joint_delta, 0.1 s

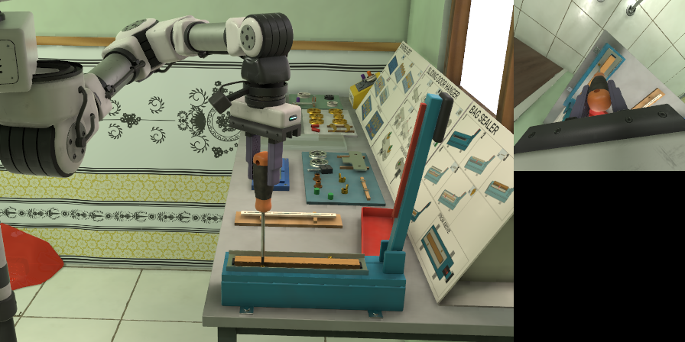R joints -64 101 69 130 68 98 77, 575 -22 1060, 0 0 -100, -54 84 0, 31. Torso joints 658. Base. Camera 311 -921 1423, 25 90 -36, 96 -27 1

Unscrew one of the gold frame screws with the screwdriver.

R500494499501503505809490 T501 B500500500
